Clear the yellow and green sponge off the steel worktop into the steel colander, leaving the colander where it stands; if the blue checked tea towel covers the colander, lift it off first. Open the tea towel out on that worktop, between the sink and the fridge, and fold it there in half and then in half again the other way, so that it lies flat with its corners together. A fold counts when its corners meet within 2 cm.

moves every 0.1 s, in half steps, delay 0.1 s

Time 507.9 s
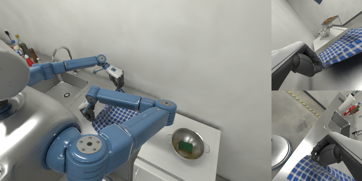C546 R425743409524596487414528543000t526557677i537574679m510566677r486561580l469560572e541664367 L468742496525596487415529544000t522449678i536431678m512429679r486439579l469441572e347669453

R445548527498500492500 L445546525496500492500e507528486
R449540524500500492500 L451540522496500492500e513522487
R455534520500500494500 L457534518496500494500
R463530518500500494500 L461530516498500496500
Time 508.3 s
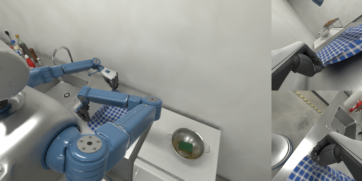C546 R413753415531594484417535542000t526557677i537574679m510566677r486561580l469560572e525669377 L457752502532593484417536542000t522449678i536431678m512429679r486439579l469441572e345675450

R465528516498500494500 L465528516498500496500
R465526516498500494500 L465526514498500494500
R465526516500500496500 L465526514498500494500
R469522514500500496500 L467522516498500496500
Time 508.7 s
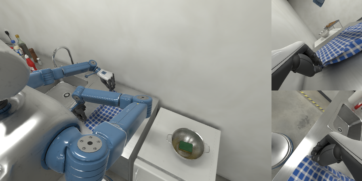C546 R404760419536591481419541541000t526557677i537574679m510566677r486561580l469560572e510673384 L448759506537591482419542541000t522449678i536431678m512429679r486439579l469441572e347679447

R475518511500500496500 L474518509498500498500
R486508505 L486508503
hold
R500496496
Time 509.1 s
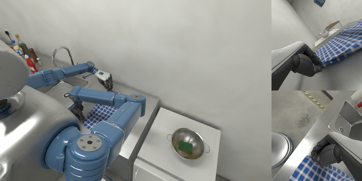C546 R401763421538590480420543541000t526557677i537574679m510566677r486561580l469560572e504674385 L444762508539590480420543541000t522449678i536431678m512429679r486439579l469441572e349680447

Re498494504
L500496496500500500500
hold
hold
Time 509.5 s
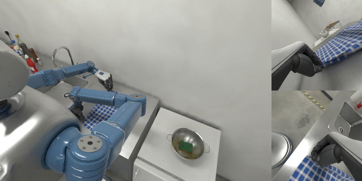C546 R401763421538591481419542541000t526557677i537574679m510566677r486561580l469560572e505673386 L445762508539590480420543541000t522449678i536431678m512429679r486439579l469441572e350679447

R502498498
hold
R504498496 L504494494
R506498494 L506494492
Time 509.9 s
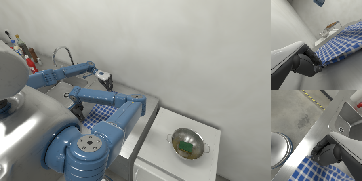C546 R401763421538591481419542541000t526557677i537574679m510566677r486561580l469560572e505673386 L445762508538590480420543541000t522449678i536431678m512429679r486439579l469441572e350679447

R506498494 L506496492
hold
hold
hold
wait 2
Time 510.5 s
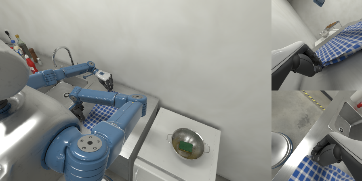C546 R402763420538591481419542541000t526557677i537574679m510566677r486561580l469560572e506673385 L445762507538590480420543541000t522449678i536431678m512429679r486439579l469441572e350679447

R502498496t499531486i492483493m497490493
Rt497517492i495494496m499501497r500499502l501499502
Rt496496498i498511500m499517500r500497509l501497508
Rt496485500i499514500m500518501r500498508
Rt495481501i499516500m499524503r500499505
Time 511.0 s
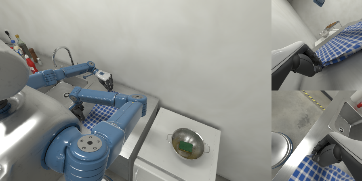C546 R402763420538591481419542541000t526558675i534578678m509570675r486559583l469558575e506673385 L446762507538590480420543541000t522449678i536431678m512429679r486439579l469441572e350679447

Rt498486502i499509499m499513502r500500503l500500502
Rt500496501i500503499m500506501r500500503l500500502
Ri500499500l500500502
R500492498r500500503l500500502
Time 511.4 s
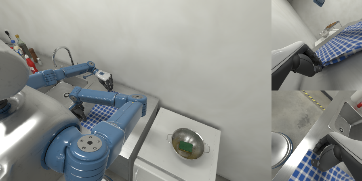C546 R402763420538591481419542541030t521540677i533592678m509592678r486558590l469556581e506673385 L445762507538590480420543541000t522449678i536431678m512429679r486439579l469441572e350679447

R494478500r500500503l501500502
R488464503r500499502
R486458505r500499502l501499501
R490456500500498502500t500498500i500503500m500502500l500499501
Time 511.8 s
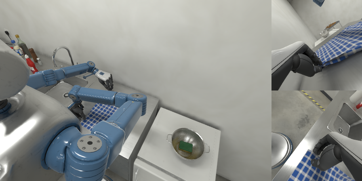C546 R400758421537591481419542541028t521542677i533591678m509591678r486558593l470556584e505671387 L445762507538590480420543541000t522449678i536431678m512429679r486439579l469441572e350679447

R502456494502498506500t500494500i500506500m500506500
R517458483507500514500
R537462470513502523500
R550464462515500529500
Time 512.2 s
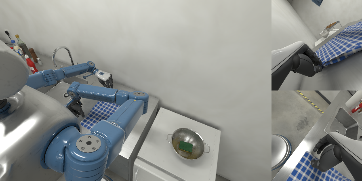C546 R401749420531594485416534542039t521536677i533596678m509597678r486557594l469555584e515670383 L445762508539590480420543541000t522449678i536431678m512429679r486439579l469441572e350679447

R556466457516500531500e614510418
R556470455514500531500
R556476455513500529500 L500496496
R560486455511500523500
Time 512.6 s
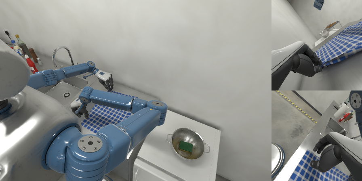C546 R410743413511599495412512545040t521536677i533597678m509597678r486557594l469555584e534672369 L446762507538590480420543541000t522449678i536431678m512429679r486439579l469441572e350679447

R568498453505500514500
R574506452
R576512452
R578516452e557472433 L500496496
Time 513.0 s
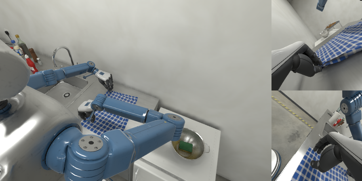C546 R425742404499600501411499545040t521536677i533597678m509597678r486557594l469555584e554671345 L446762507539590480420543541000t522449678i536431678m512429679r486439579l469441572e350679447

R578518452e553470433
R576516452e549470432
R572514455e543470434
R562512459
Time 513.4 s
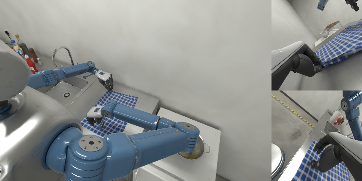C546 R439745395499600501411499545040t521536677i533597678m509597678r486557594l469555584e563667333 L446762507538590480420543541000t522449678i536431678m512429679r486439579l469441572e350680447

R547510470
R531506481 L500498496
hold
R502500498
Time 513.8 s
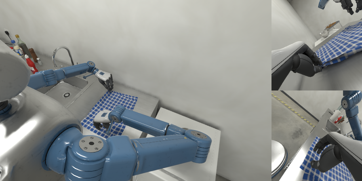C546 R450747389499600501411499545040t521536677i533597678m509597678r486557594l469555584e569663322 L446762507538590480420543541000t522449678i536431678m512429679r486439579l469441572e350680447

R498500498500500498500
hold
hold
hold
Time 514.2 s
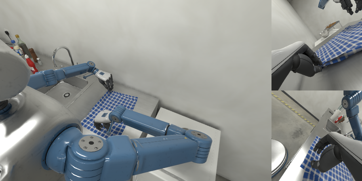C546 R450748389500600500411500545040t521536677i533597678m509597678r486557594l469555584e569663322 L446762507538590480420543541000t522449678i536431678m512429679r486439579l469441572e350680447

hold
R498498498
R496498498
hold
hold
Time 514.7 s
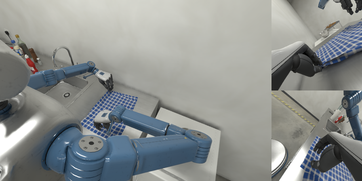C546 R450748389500600500411500545040t521536677i533597678m509597678r486557594l469555584e569663322 L446762507538590480420543541000t522449678i536431678m512429679r486439579l469441572e350680447

hold
R500516496
R500536494
R500552494
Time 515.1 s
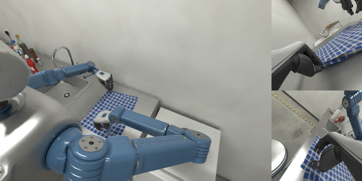C546 R450750388500600500411500545040t521536677i533597678m509597678r486557594l469555584e569664322 L446762507538590480420543541000t522449678i536431678m512429679r486439579l469441572e350680447

R500556494
R500548496
R500536496
R500528498
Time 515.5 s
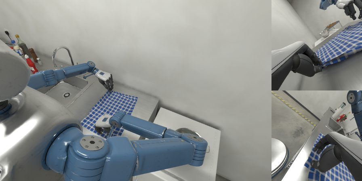C546 R450761388500600500411500545040t521536677i533597678m509597678r486557594l469555584e567669321 L446762507538590480420543541000t522449678i536431678m512429679r486439579l469441572e350680447

R500524496
R500524496
R500524498
R500524498e494504510
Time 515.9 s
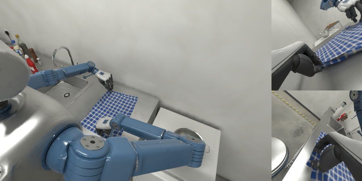C546 R450767388500600500411500545040t521536677i533597678m509597678r486557594l469555584e565672320 L446762507538590480420543541000t522449678i536431678m512429679r486439579l469441572e350680447

R500520498
R500512498
Rt500505500i500498500m500499500
R496504498t500507500i500495500m500496500
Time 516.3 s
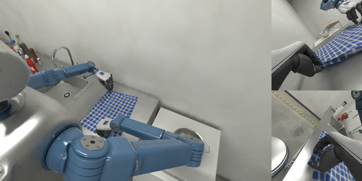C546 R450770388500600500411500545040t521535677i533597678m509597678r486557594l469555584e565673321 L446762507538590480420543541000t522449678i536431678m512429679r486439579l469441572e350680447

R494504500t500507500
R492506502t500506500i500494500m500496501
R490506502t500505500i500494500m500496501
R490504500t500505500i500495500m500495500
